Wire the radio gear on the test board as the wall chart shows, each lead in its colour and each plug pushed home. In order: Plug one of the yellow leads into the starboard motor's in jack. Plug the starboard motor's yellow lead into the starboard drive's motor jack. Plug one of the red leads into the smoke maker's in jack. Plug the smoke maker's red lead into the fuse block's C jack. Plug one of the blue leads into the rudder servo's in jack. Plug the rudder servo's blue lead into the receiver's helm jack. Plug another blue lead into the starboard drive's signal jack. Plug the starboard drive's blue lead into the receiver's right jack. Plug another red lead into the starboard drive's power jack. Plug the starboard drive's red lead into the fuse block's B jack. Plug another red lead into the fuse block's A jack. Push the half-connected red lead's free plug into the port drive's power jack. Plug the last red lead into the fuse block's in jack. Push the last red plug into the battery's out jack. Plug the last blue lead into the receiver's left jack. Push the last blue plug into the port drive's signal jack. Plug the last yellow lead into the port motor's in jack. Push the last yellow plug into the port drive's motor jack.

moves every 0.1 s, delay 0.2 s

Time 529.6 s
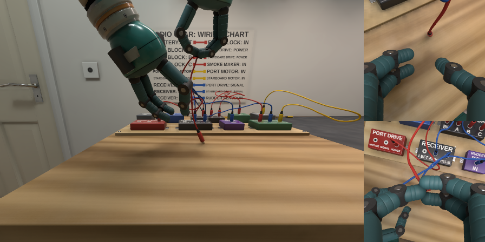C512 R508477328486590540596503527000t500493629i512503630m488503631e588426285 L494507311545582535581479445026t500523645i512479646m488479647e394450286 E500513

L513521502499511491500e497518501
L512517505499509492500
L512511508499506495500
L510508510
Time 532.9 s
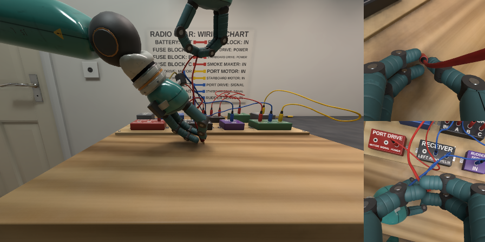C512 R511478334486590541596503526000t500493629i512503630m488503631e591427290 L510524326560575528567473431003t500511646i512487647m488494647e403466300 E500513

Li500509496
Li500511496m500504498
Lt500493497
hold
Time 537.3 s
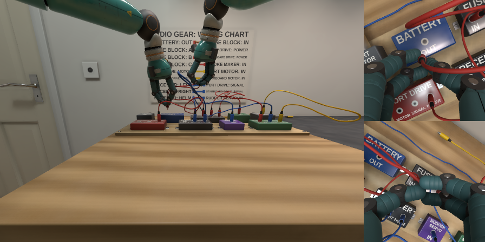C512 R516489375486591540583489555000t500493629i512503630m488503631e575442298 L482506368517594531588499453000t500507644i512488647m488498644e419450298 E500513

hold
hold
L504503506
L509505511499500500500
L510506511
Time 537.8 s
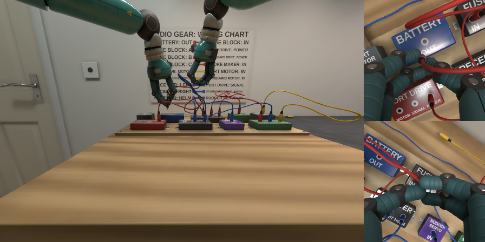C512 R516489375486591540583489555000t500493629i512503630m488503631e575442298 L482506368517594531588499453000t500507644i512488647m488498644e419450298 E500513

L507506509
L503506505
L501505503
L500505501
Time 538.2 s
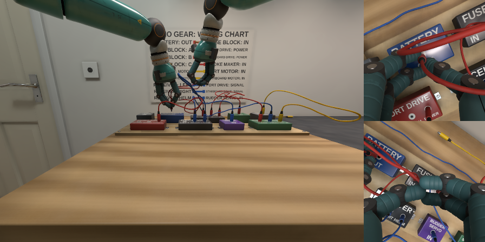C512 R515489376486591540583489554000t500493629i512503630m488503631e573443298 L485509374518594530588499452000t500507644i512488647m488498644e424452302 E500513

L501505500
L500505500
L500504500
L500503500
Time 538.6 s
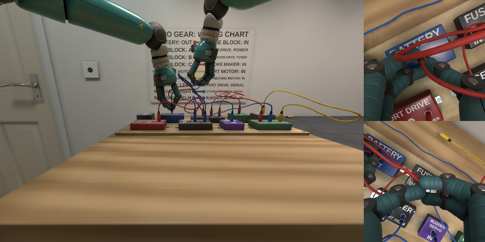C512 R516489375486591540583489555000t500493629i512503630m488503631e575442298 L486511373517594530588499453000t500507644i512488647m488498644e426453301 E500513

hold
hold
L500497500
L500493500
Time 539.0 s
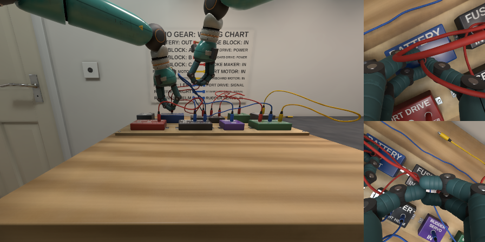C512 R516489375486591540583489555000t500493629i512503630m488503631e575442298 L486512373517594530588499453000t500507644i512488647m488498644e426454301 E500513

L499491499
L498491497499500501500
L495493495497500502500
L493495494495500502500
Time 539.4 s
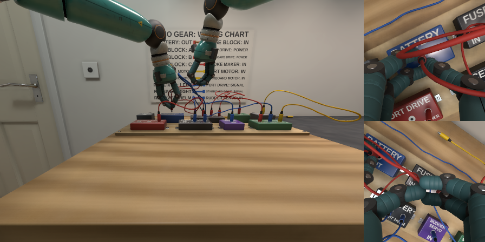C512 R516489375486591540583489555000t500493629i512503630m488503631e575442298 L486509373517594530588499453000t500507644i512488647m488498644e425453300 E500513

L491496491494500502500
L490497489494500503500
L493499493496500502500
hold
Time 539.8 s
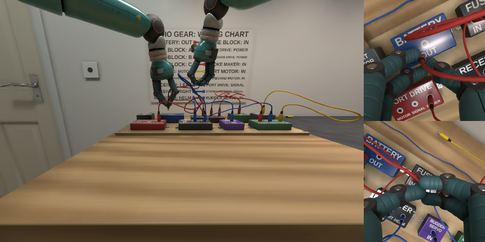C512 R516489375486591540583489555000t500493629i512503630m488503631e575442298 L482507369514596523588498453000t500507644i512488647m488498644e425451300 E500513

hold
hold
hold
L506502505503500499500
L511503510506500498500
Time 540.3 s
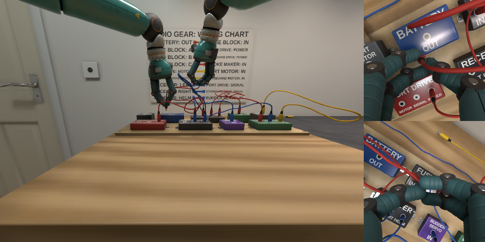C512 R516489375486591540583489555000t500493629i512503630m488503631e575442298 L481507368513597520588498453000t500507644i512488647m488498644e425451300 E500513

L511505510506500498500
L508505508505500498500
L505505505
L502505503
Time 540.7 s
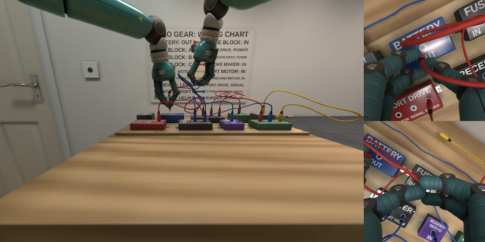C512 R516489375486591540583489555000t500493629i512503630m488503631e575442298 L485508371515595527588499452000t500507644i512488647m488498644e426452300 E500513

L501505501501500500500
L500505500
L500505500
L500505500
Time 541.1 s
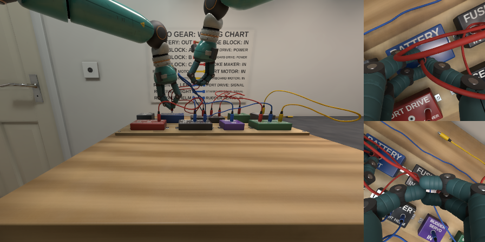C512 R516489375486591540583489555000t500493629i512503630m488503631e575442298 L486510373516594529588500452000t500507644i512488647m488498644e427453301 E500513

hold
hold
hold
L500501500t500486493i500515494m500507497
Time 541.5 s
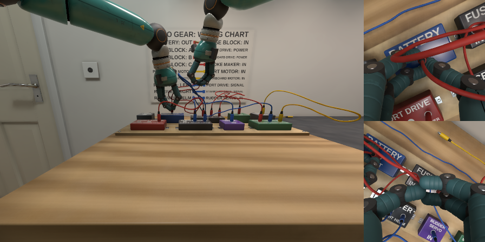C512 R516489375486591540583489555000t500493629i512503630m488503631e575442298 L486512373516594530588500452000t500507644i512488647m488498644e426454301 E500513

Lt500478487i500521490m500513493
L501501500i500522490m500513493
hold
L501503499
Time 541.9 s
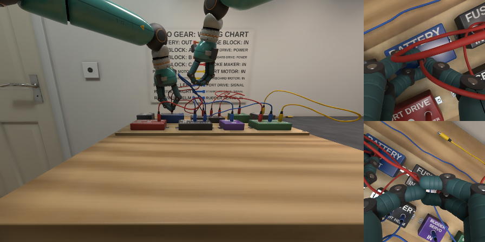C512 R516489375486591540583489555000t500493629i512503630m488503631e575442298 L486512373516594530588500452000t500506644i512488647m488500643e426454301 E500513

L500506499i500523489
L500509500
L500511500
hold
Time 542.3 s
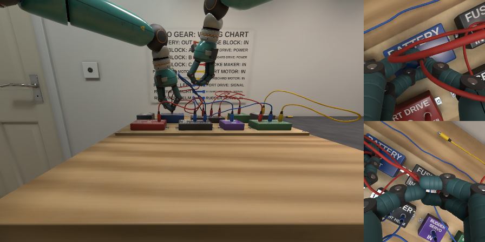C512 R516489375486591540583489555000t500493629i512503630m488503631e575442298 L486512373516594530588500452000t500505643i512488647m488501643e426454301 E500513

L499509499
hold
hold
L499509501
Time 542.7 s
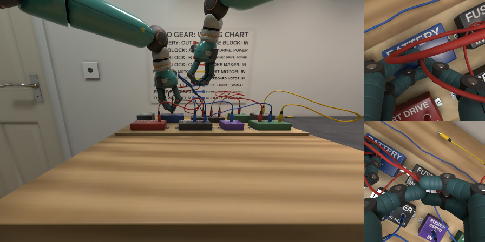C512 R516489375486591540583489555000t500493629i512503630m488503631e575443298 L487513373516594531588500452000t500505643i512488647m488501643e426455301 E500513

L499509502
L499509502
L499509502
L499509502
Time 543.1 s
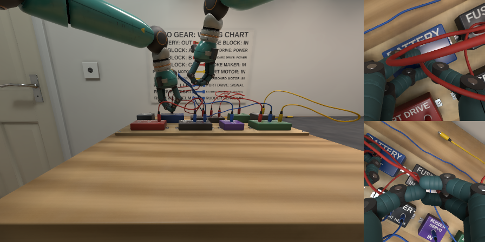C512 R516489375486591540583489555000t500493629i512503630m488503631e575443298 L487513373516594531588500452000t500505643i512487647m488501643e427455301 E500513

hold
L498509500
L498509499t500481489
L499509499
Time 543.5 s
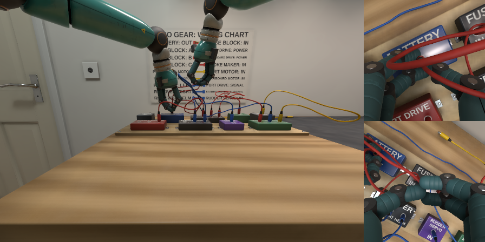C512 R516489375486591540583489555000t500493629i512503630m488503631e575443298 L487513374517594530588500452000t500505643i512487647m488501643e427455301 E500513

L499509499
hold
L499506499
hold
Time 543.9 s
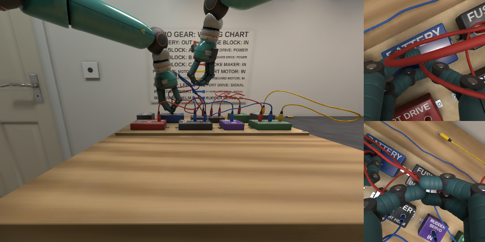C512 R516489375486591540583489555000t500493629i512503630m488503631e575442298 L487514373516594530588500452000t500505643i512487647m488501643e427455301 E500513

hold
hold
L500507500
L500508500
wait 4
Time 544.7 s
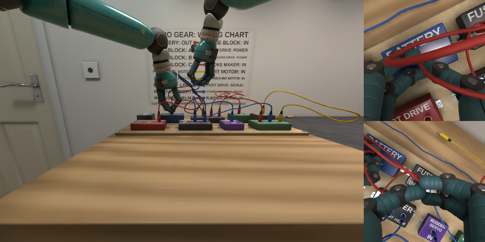C512 R516489375486591540583489555000t500493629i512503630m488503631e575442298 L487514373516594531588500452000t500505643i512487647m488501643e427455301 E500513

L499505500
L499502500
L500500500
L500498500
Lt500481489i500524488
hold
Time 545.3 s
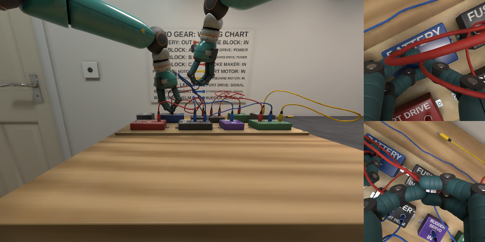C512 R516489375486591540583489555000t500493629i512503630m488503631e575442298 L486514373516594530588500452000t500505643i512487647m488501643e427455301 E500513

hold
Lt500490495i500513495m500505497
Lt500499500i500501500m500500501
Lt500501500i500499500m500498500
Lt500502500i500497500m500497500
Lt500503499i500497499m500497499
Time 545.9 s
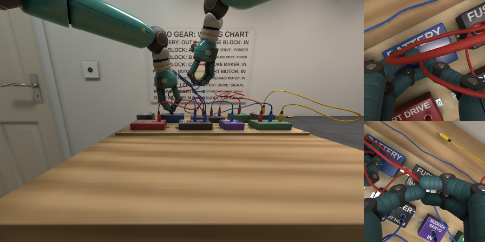C512 R516489375486591540583489555000t500493629i512503630m488503631e575442298 L486514373516594529588500452000t500507644i512486647m488499644e427455301 E500513

Lt500508500i500493499m500488501
Lt500510501i500493499m500486502
Lt500509502i500497500m500487503
Li500501500m500492502
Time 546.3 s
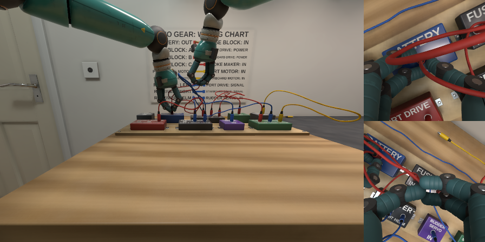C512 R516489375486591540583489555000t500493629i512503630m488503631e575442298 L486513373516594530588500452008t500512644i512481647m488493643e427455301 E500513

Lt500503501m500495502
R500500501500498499500 L500501500
R500500502502495498500
R501501504504491495500 L500501499t500501500
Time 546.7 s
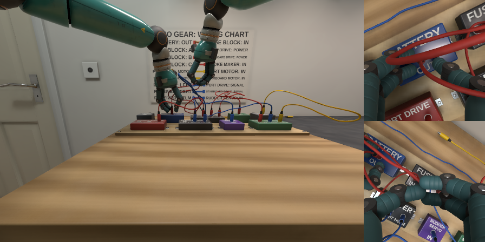C512 R516489375486591540583489555000t500493629i512503630m488503631e575442298 L486513373516594530588500452020t500519645i512480647m488483646e427455301 E500513

R502501506505488493500 L499500498
R501501506506486492500 L497497496
R502501506506485491500e500498499 L495493493
R502501506506485491500e500497499 L494489488
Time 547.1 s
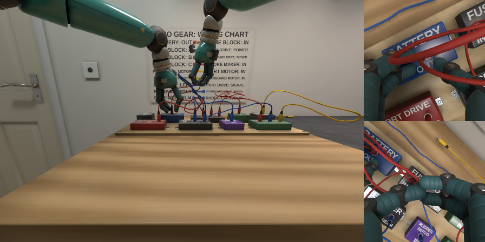C512 R516489377487589543572479566000t500493629i512503630m488503631e574443298 L486514372516594529588500452022t500520646i512481647m488482647e426455301 E500513

R502501507506485491500 L491485484
R502501507506485491500 L490482483
R502501506507485492500 L491480484e485483492
R502502506507485492500 L494480487
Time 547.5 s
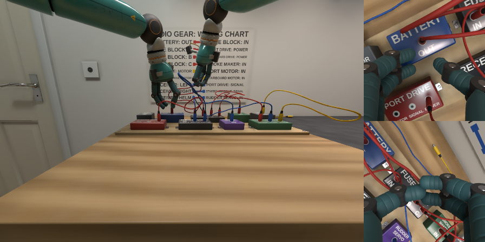C512 R521491386489587549552463577000t500493629i512503630m488503631e577443303 L486509373516594530587500451022t500520646i512481647m488482647e423452306 E500513

R503502506506485491500 L496480491
R502502507506485491500 L497485494
R501501507506485492500 L498490497
R501502507506486491500 L499495499
